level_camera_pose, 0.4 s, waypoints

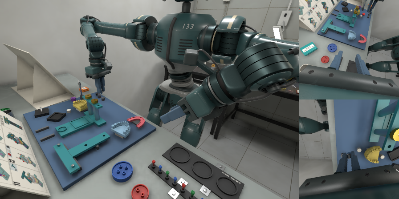R -228 302 679, 0 100 0, -47 0 -88, 12. L 61 207 325, -57 71 42, 60 0 80, 41. Base. Camera 1249, 1 46 89, 100 -3 0
R443576420500600500453500412012 L515552331443571542560500580041 B500500500

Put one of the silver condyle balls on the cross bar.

R450561389500600500436500423000
